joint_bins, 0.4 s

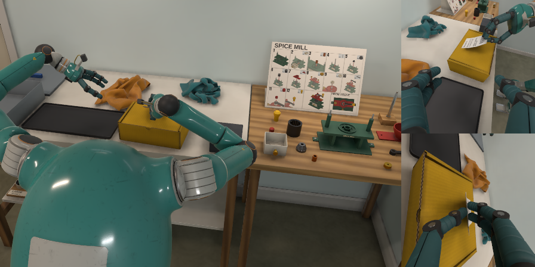R joints 85 44 -37 126 -146 82 -111, 570 3 945, 74 45 -51, 59 -4 81, 0, tips 0 -9 145, 12 6 146, -12 6 146. L joints 95 82 -48 84 -47 71 -141, 594 215 987, 15 -77 -62, -97 -24 6, 100, tips 0 59 146, 12 -58 147, -12 -58 147. Torso joints 345. Base. Camera -647 -346 1702, 81 11 -57, 15 -99 3

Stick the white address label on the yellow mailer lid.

127 122 125 124 135 140 130 0 128 127 128 128 129 129 128 129 128 128 128 128 128 128 128 128 203 128 128 128 128 128 128 128 128 128 128 128 128 128
